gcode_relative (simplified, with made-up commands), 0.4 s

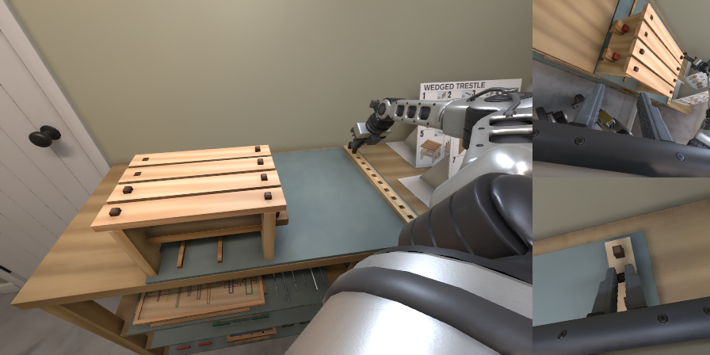R 374 -758 63, 43 -28 -86, -54 -84 0, 11. L 437 162 326, 13 -68 -72, -33 -72 62, 44. Base. Camera 104 -56 461, 57 -51 -64, -66 -75 0

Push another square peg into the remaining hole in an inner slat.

T1 G91 G1 X6.7 Y27.7 Z61.3 A0.3 B0.3 C0.0 S0.0
